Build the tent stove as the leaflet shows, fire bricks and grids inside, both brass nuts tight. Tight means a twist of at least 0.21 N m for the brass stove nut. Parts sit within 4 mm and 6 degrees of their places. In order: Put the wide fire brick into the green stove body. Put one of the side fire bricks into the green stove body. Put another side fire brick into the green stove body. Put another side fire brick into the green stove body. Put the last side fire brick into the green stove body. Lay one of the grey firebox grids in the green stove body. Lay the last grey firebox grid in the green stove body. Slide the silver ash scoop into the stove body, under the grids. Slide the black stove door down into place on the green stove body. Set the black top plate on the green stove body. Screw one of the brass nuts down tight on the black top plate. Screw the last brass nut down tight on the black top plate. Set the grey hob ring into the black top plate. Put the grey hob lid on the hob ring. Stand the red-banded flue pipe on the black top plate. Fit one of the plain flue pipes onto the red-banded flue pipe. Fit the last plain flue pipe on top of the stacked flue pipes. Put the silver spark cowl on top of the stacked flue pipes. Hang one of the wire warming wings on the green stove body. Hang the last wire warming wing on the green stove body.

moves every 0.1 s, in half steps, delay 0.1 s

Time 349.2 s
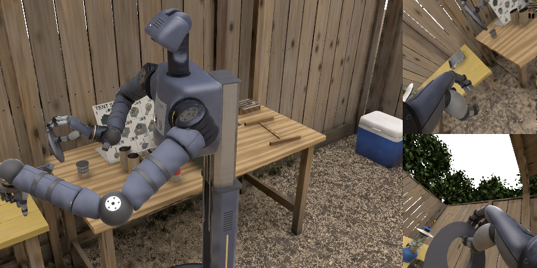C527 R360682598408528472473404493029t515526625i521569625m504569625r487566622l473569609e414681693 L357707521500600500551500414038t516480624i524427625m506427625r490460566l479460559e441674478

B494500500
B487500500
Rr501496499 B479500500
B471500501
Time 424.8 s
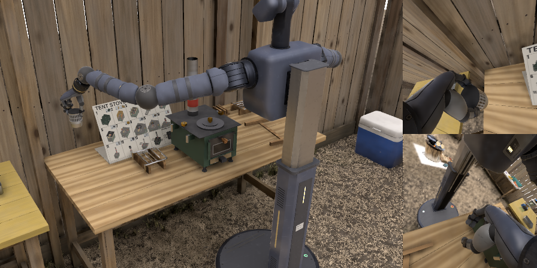C527 R584703751501600499473499404032t515523624i524570625m506570625r490540566l478539559e663660768 L358695676500600500591500459048t515486624i524423625m506422625r490457556l478458551e447654622

L520486508499506498500
L539474521499514498500t502466491
L560462533499522498500
L576454539499526498500
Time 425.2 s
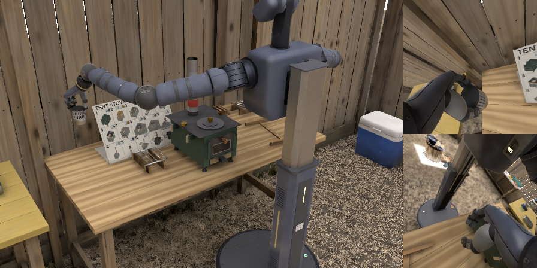C527 R584702751501600499473499404032t515523624i524570625m506570625r490540566l478539559e663660768 L364692679501600499588499452048t515486624i524423625m506422625r490457556l478458551e448653620

L585450544497528499500
L588448547499530498500
L589448548498532496500
L589448548498532496500
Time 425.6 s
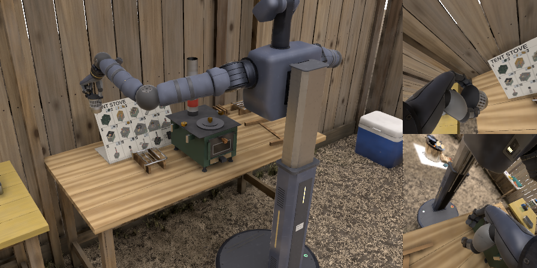C527 R584702751501600499473499404032t515523624i524570625m506570625r490540566l478539559e663660768 L382681689501600498576498435048t515486624i524423625m506422625r490457556l478458551e449651614

L589446548499530498500
L588446547499530498500
L588448547498532496500
L589448548496532497500e491490528
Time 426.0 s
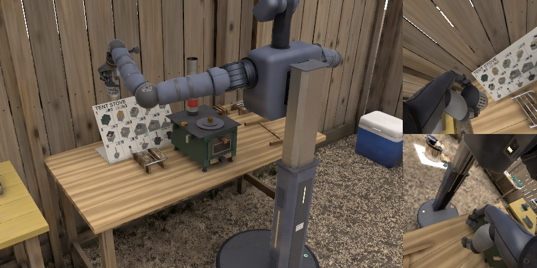C527 R584702751501600499473499404032t515523624i524570625m506570625r490540566l478539559e663660768 L401670699501600496559496419048t515486624i524423625m506422625r490457556l478458551e449649614

L588448549497530499500e490490536
L588446549499530498500
L589448548499530498500
L588450547497530499500
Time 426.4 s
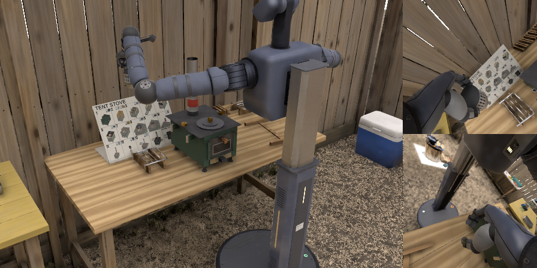C527 R584702751501600499473499404032t515523624i524570625m506570625r490540566l478539559e663661768 L420659709501600494539494408048t515486624i524423625m506422625r490457556l478458551e447648621

L588450547497532499500
L588448547497532499500
L588448547497530499500
L589450548497530499500
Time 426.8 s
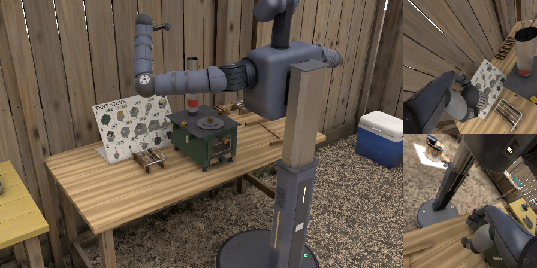C527 R584702751501600499473499404032t515523624i524570625m506570625r490540566l478539559e663661768 L439648720499600492516492402048t515486624i524423625m506422625r490457556l478458551e445647635

L588450547497530499500
L588448547497530499500e508464574
Re502500499 L588448547498530501500e511452566
L588450547498530501500e517454569
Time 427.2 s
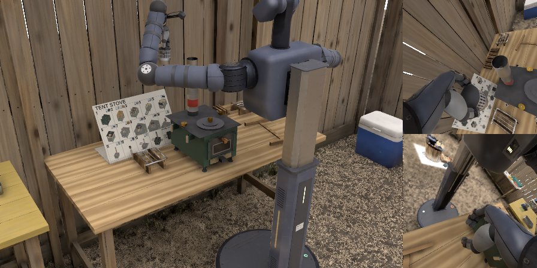C527 R584702751501600499473499404032t515523624i524570625m506570625r490540566l478539559e663661768 L458638730497599490494490401048t515486624i524423625m506422625r490457556l478458551e446641651

L591458548497532499500e522460569
L595472550497532499500e524456560
L589492548498530501500e524474555
L580508542500528500500e523496553
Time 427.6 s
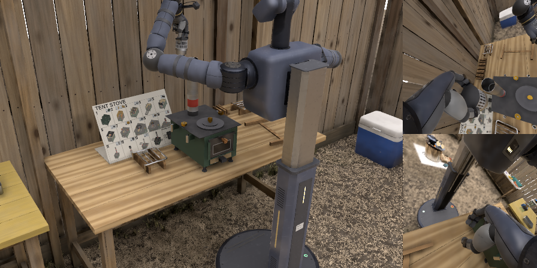C527 R584703751501600499473499404032t515523624i524570625m506570625r490540566l478539559e663661768 L478630741494599489471488405048t515486624i524423625m506422625r490457556l478458551e450631666

L558520530500520500500e516508539
L533524518500512500500e508508516
L513516505e503508505
hold
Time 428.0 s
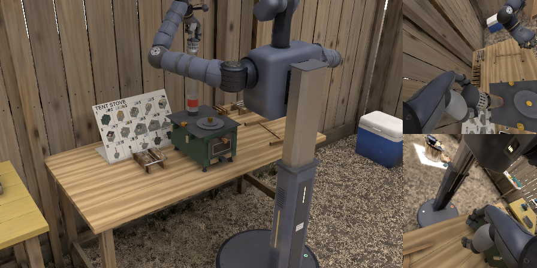C527 R584703751501600499473499404032t515523624i524570625m506570625r490540566l478539559e663660767 L488635747492599489458487410048t515486624i524423625m506422625r490457556l478458551e454631674

R500498500
hold
hold
hold
L498506501501500497500
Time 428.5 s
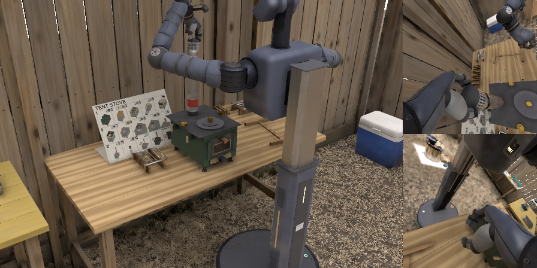C527 R584702751501600499473499404032t515523624i524570625m506570625r490540566l478539559e663661768 L489635747493599489459487410048t515486624i524423625m506422625r490457556l478458551e454632674

L496512502
L497514499
L500512500
L502508504
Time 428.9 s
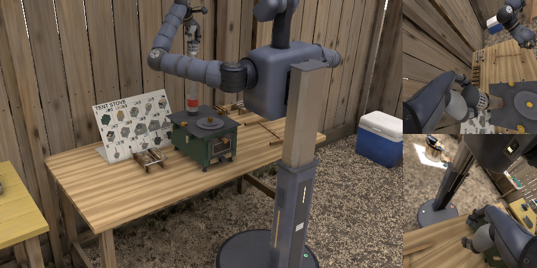C527 R584702751501600499473499404032t515523624i524570625m506570625r490540566l478539559e663661768 L488637747494599490458488410048t515486624i524423625m506422625r490457556l478458551e453633673

L503504505502500499500
L500510500507500497500
L496518491513500494500
L493522486514500493500
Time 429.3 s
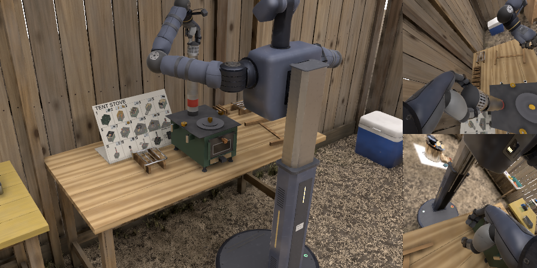C527 R584703751501600499473499404032t515523624i524570625m506570625r490540566l478539559e663661768 L488639747496600493458492409048t515486624i524423625m506422625r490457556l478458551e453635673

L493520486513500494500
L497512493507500497500
L502504499
L503500501
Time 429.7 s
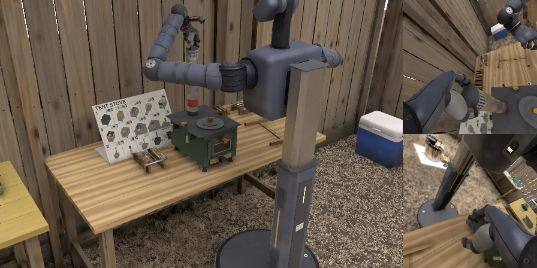C527 R584702751501600499473499404032t515523624i524570625m506570625r490540566l478539559e663661768 L487643745499600501458500409048t515486624i524423625m506422625r490457556l478458551e450641666

hold
hold
hold
L499498498
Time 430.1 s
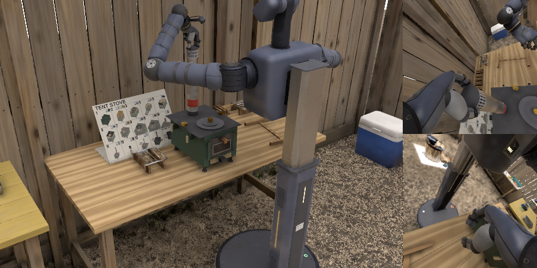C527 R584702751501600499473499404032t515523624i524570625m506570625r490540566l478539559e663661768 L487643746499600501458500409048t515486624i524423625m506422625r490457556l478458551e450642666

L501498497
L501498497
hold
hold
Lt501483497i499509498m500509498
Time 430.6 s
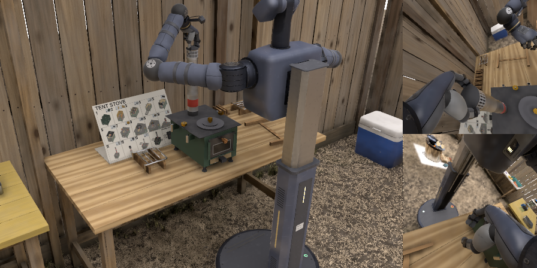C527 R584702751501600499473499404032t515523624i524570625m506570625r490540566l478539559e663661768 L487643745499600501458500409048t515486624i524423625m506422625r490457556l478458551e450642666

Lt500499500i500501500m500501500
Lt500501500i500498500m500499500
Lt500502500i500497500m500497500
Lt500502500i500496500m500496500
Lt500507500i500493500m500493500r500501502l500501501
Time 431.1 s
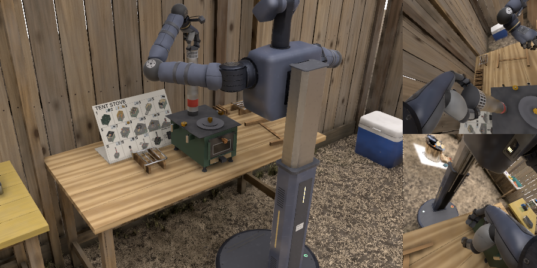C527 R584702751501600499473499404032t515523624i524570625m506570625r490540566l478539559e663661768 L487643745499600501458500409053t515489624i524421625m506420626r490457556l478458551e450642666

Lt500513500i500486500m500486500r500503503l500501503
Lt500515500i500484500m500484500r500502506l500501503
Lm500489500r500501504l501501505
Lt500504500r500500503l500500503
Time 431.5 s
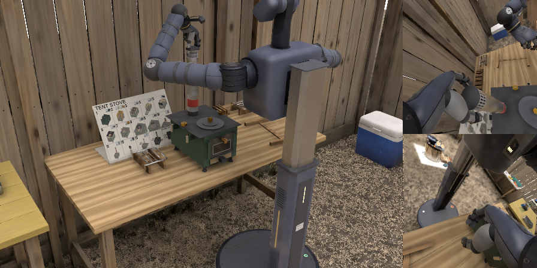C527 R584702751501600499473499404032t515523624i524570625m506570625r490540566l478539559e663661768 L487643745499600501458500409080t514501625i524406626m506406626r490460560l478459554e450642666

Lr500500502l500500503
Lr500500502
Lr500500502
Lr500500502l501500501
L500486500r500500502
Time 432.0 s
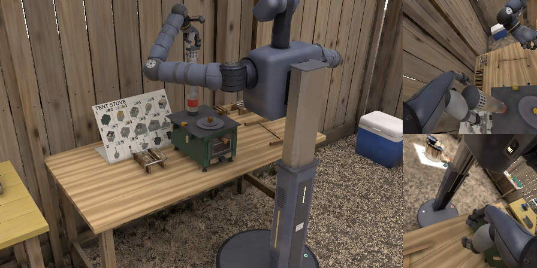C527 R584702751501600499473499404032t515523624i524570625m506570625r490540566l478539559e663661768 L487643745499600501458500409088t514505625i524402626m506401626r490460564l478460558e450642666

L500464500
L498446487500502500500l500501501
L496440469500506500500
L490452441498512501500
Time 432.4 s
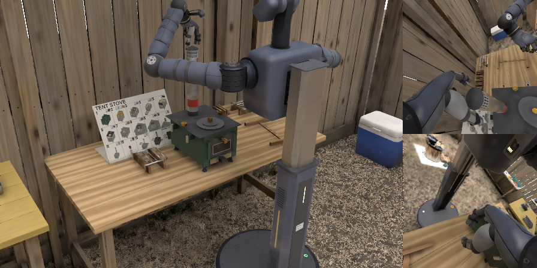C527 R584702751501600499473499404032t515523624i524570625m506570625r490540566l478539559e663661768 L487635744499600501457500410088t514505625i524402626m506401626r490460566l479460559e450638667

L479474413495520503500
L467498398495526503500
L459512400495528503500e479516424
L457538419493526503500
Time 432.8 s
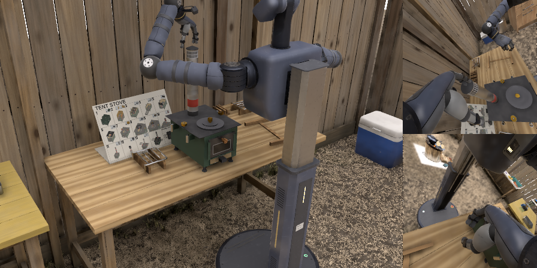C527 R584702751501600499473499404032t515523624i524570625m506570625r490540566l478539559e663661768 L482631725497600499444497417088t514505625i524402626m506401626r490460566l478461559e447637658

L462570447495520503500
L464594471495516503500
L466602481496512502500
L468606484496510502500
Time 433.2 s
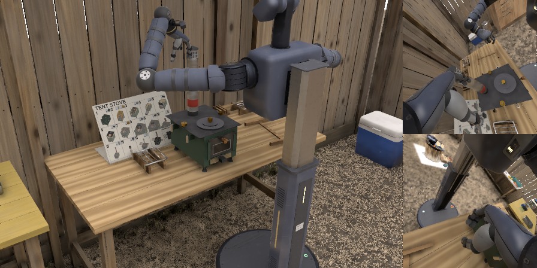C527 R584702751501600499473499404032t515523624i524570625m506570625r490540566l478539559e663660767 L474646714495600496432493427088t514505625i524402626m506401626r490460566l478461559e445645643

L468604484496510502500
L466602485498512501500
L464602488498512501500
L460602490499510503500e508522465
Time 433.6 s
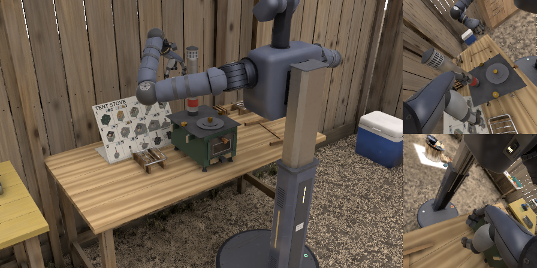C527 R584702751501600499473499404032t515523624i524570625m506570625r490540566l478539559e663660767 L467669711494600494427491433088t514505625i524402626m506401626r490460566l478461559e446654632

L456600492499510503500e508520470
L454598495499510503500e507520481
L450598497497510504500
L448596498499510503500
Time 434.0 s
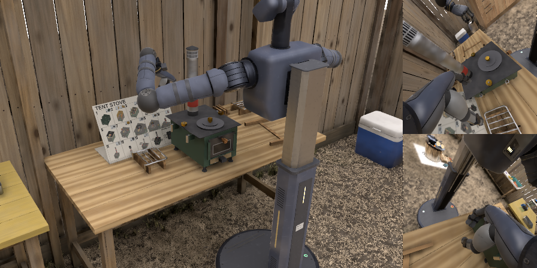C527 R584702751501600499473499404032t515523624i524570625m506570625r490540566l478539559e663661768 L457691709492599494422489438088t514505625i524402626m506401626r490460566l478461559e448659625

L448596498499510503500
L450596497499510503500
L454598497499508503500
L462600500499506503500
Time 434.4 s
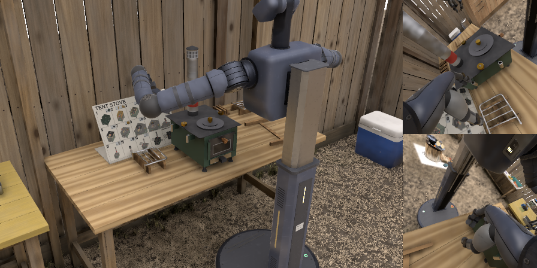C527 R584702751501600499473499404032t515523624i524570625m506570625r490540566l478539559e663661768 L446712709490599493418488445088t514505625i524402626m506401626r490460566l478461559e450665626

L470604501499506503500
L478606500
L484608499501502502500
L491606500501502502500e514532524
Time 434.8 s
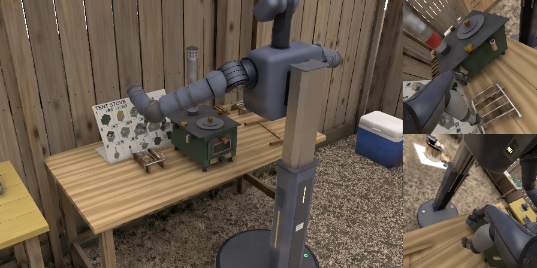C527 R584702751501600499473499404032t515523624i524570625m506570625r490540566l478539559e663661768 L440735709489599493416487447088t514505625i524402626m506401626r490460566l478461559e452673631

L498598501
L501580502
L502562499500500500500
L500536500
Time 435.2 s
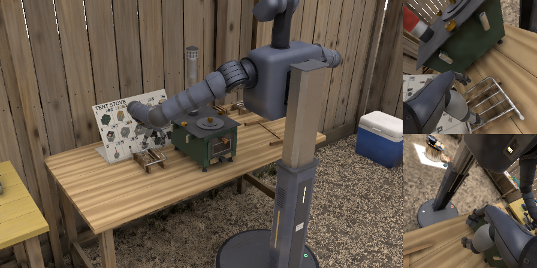C527 R584702751501600499473499404032t515523624i524570625m506570625r490540566l478539559e663661768 L439754709489599493416487448088t514505625i524402626m506401626r490460566l478461559e456680636

L500514500
hold
hold
L500500500
hold
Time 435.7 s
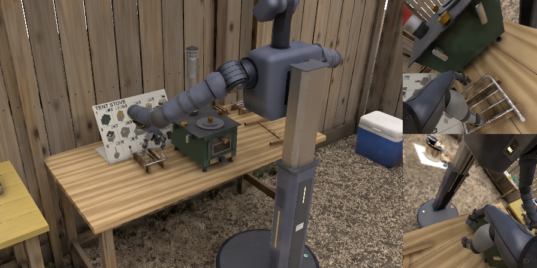C527 R584702751501600499473499404032t515523624i524570625m506570625r490540566l478539559e663661768 L439758709489599493416487448088t514505625i524402626m506401626r490460566l478461559e457682637

L502510499
L504528498
L504540500500498500500
L503542501
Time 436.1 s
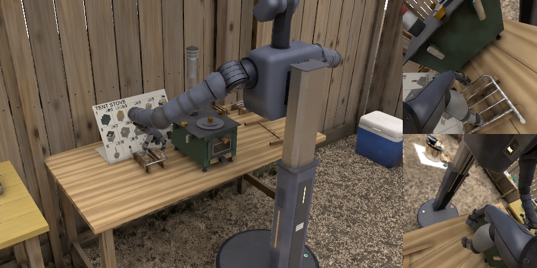C527 R584702751501600499473499404032t515523624i524570625m506570625r490540566l478539559e663661768 L439762708489599493416487448088t514505625i524402626m506401626r490460566l478461559e458683638

L503538501
L502532499
L500522500
hold
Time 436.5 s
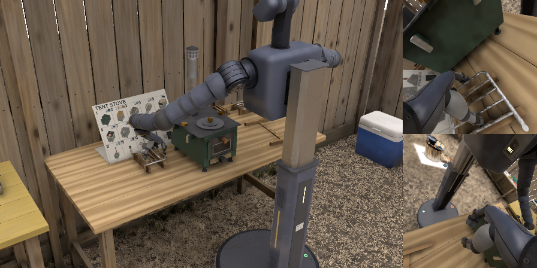C527 R584702751501600499473499404032t515523624i524570625m506570625r490540566l478539559e663661768 L440769708489599493416487447089t514505625i524402626m506401626r490460566l478461559e460687641

L500502500t501499500
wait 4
L501500502
hold
hold
Lt500499500
hold
Li500504500m500503500
Lt499500500i500512500m500511499
